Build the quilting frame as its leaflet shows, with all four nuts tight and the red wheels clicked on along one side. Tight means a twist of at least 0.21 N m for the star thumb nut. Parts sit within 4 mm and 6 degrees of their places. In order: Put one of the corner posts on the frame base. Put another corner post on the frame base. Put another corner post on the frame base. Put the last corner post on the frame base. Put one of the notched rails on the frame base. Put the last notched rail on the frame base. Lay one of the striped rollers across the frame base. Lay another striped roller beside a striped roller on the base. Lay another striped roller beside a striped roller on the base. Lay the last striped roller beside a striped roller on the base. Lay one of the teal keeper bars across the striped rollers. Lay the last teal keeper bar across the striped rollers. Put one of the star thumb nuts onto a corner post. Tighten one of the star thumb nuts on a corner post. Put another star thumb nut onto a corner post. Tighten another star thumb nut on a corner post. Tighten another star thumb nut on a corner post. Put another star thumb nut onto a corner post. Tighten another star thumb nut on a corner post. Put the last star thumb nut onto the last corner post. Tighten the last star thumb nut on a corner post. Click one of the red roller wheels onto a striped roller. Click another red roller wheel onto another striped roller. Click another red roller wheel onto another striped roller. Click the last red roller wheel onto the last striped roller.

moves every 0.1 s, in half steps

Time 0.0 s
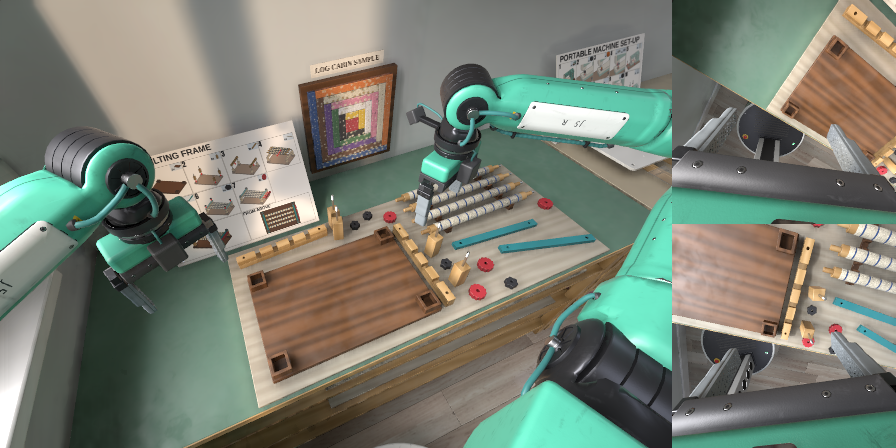C549 R542609356500600501570500572110e633567339 L435602312500600500570500572110e396561228

R500498496 L500498496
hold
R502498498500502500500
R504500498500504502500
R504500498500506502500
R504502498498508502500e502502498
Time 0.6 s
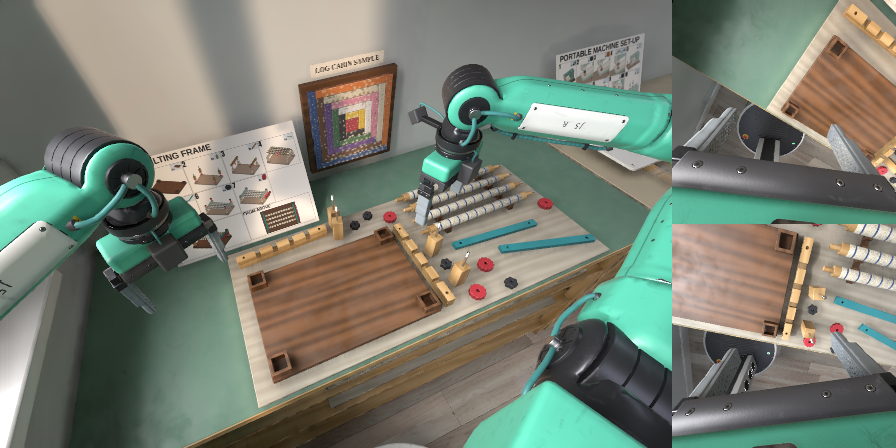C549 R543610356499600500572501570110e633570339 L435602312500600500570500572110e396561228

R504504500498510502500
R504504498498512504500e506514498
R504506498496512506500
R504508500496514506500e504522500
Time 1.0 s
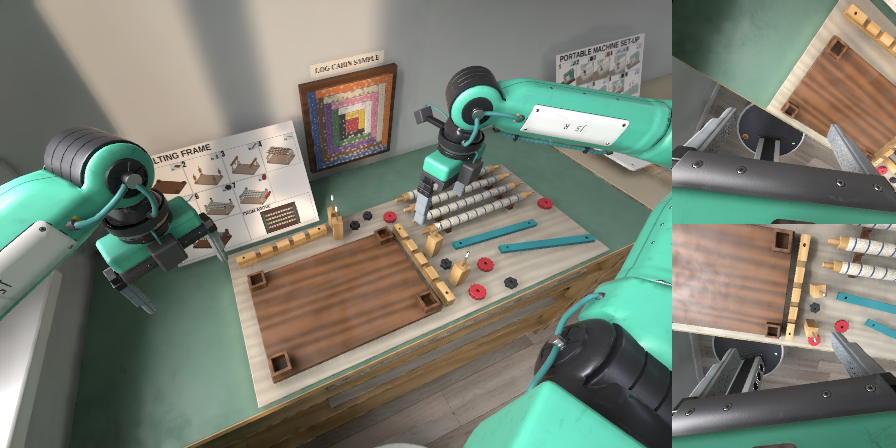C549 R543611356496600498577504564110e635573338 L435601311500600500570500572110e396561228

R502510500494516506500e504520500
R500510498494518506500e504528502
R496510496494518506500e498536508
R494512496494516504500e495540512
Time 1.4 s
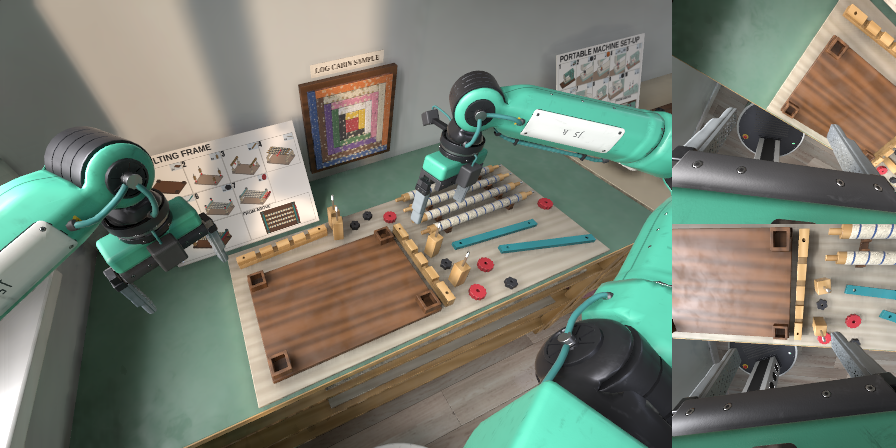C549 R543614357491599494584511553110e636579338 L435602311500600500570500572110e396561228

R490512496492516504500e493540514
R486512495492518506500e489544518
R480512493492518506500e485546519
R476510493492516504500
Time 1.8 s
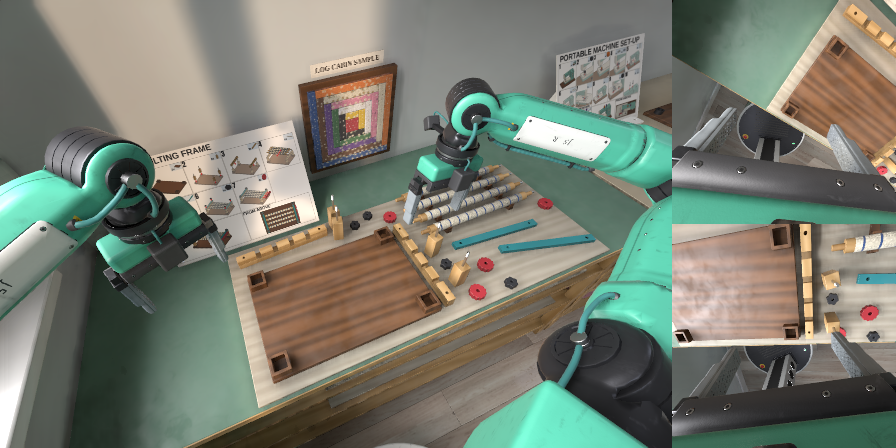C549 R540616357487599489590517541110e634586341 L435602312500600500570500572110e396561228

R472510491492514502500
R468508490494514502500e471536527 Le502504504
R464506490494512502500e469526527
R461502488494512502500e465520530
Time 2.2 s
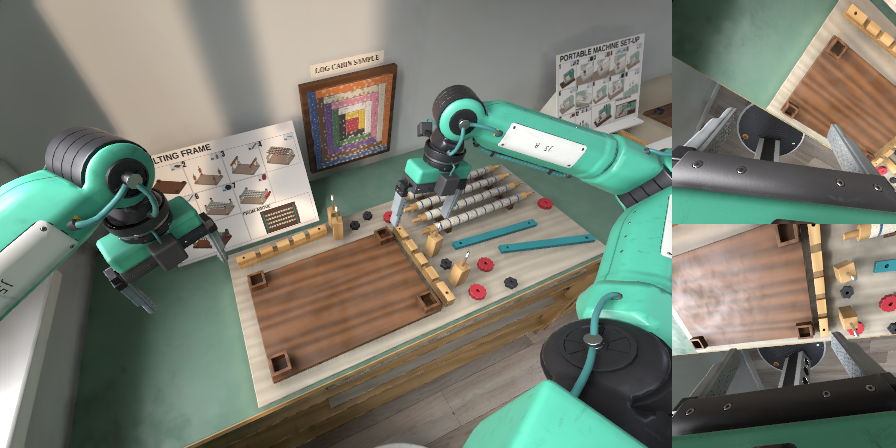C549 R534619355484598485593520531110e629593346 L435602312500600500570500572110e396561228

R459500486494512498500e462516532
R461498488498512498500e459510530
R461494488498510496500e454504532
R461492486500510496500e455500530
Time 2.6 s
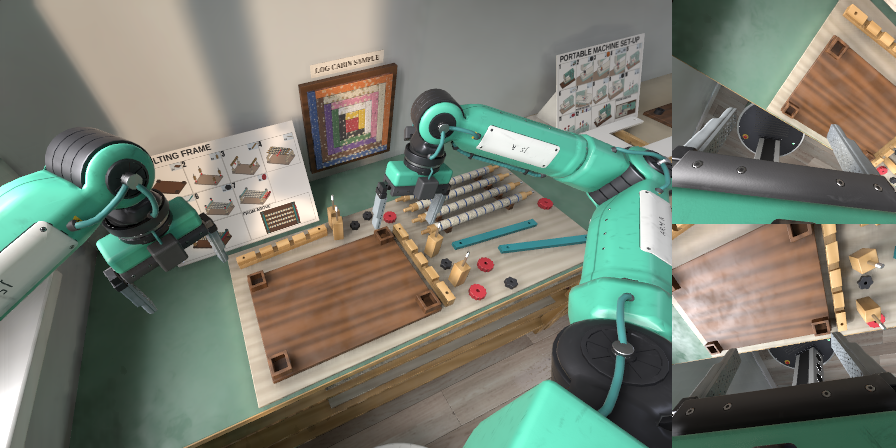C549 R525619353485597484596519523110e620596352 L435602312500600500570500572110e396561228

R463490486502510494500e457492528
R465490486502508494500e459488526
R469488488502508494500e459482524
R470486491504510492500e459478522 Le502506504
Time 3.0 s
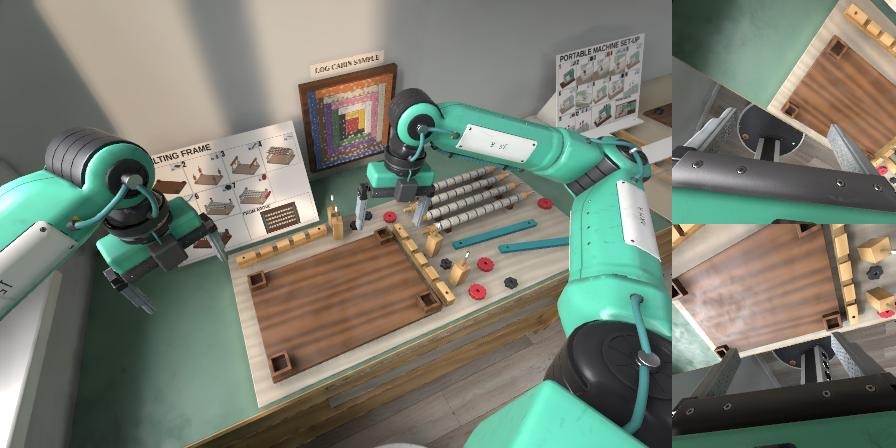C549 R518617351488598486598514516110e612593357 L435602311500600500570500572110e396561228

R472484491506510492500e461474518
R474484493508508494500e465470514
R478484493508508494500e467470512
R482484493508508492500e471468511
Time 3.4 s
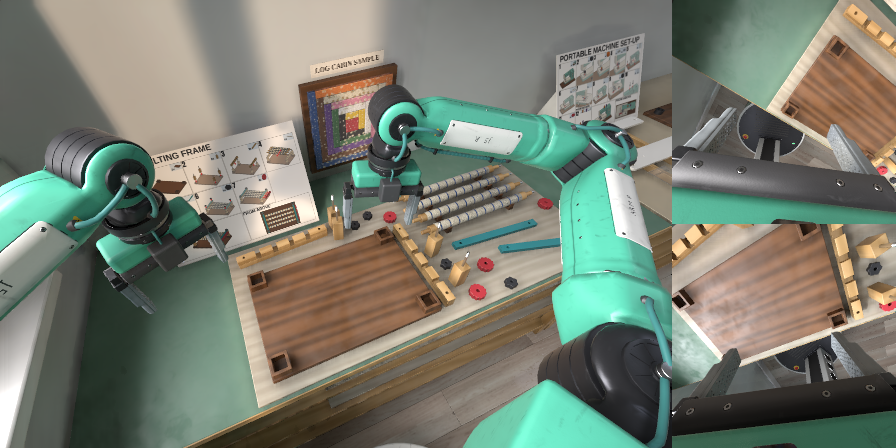C549 R512614350492599491599509510110e604587360 L435602311500600500570500572110e396561228

R486484495508508492500e474468509
R488484495508508494500e476472507
R490486496506508496500e480478505
R492488498506506496500e484478503
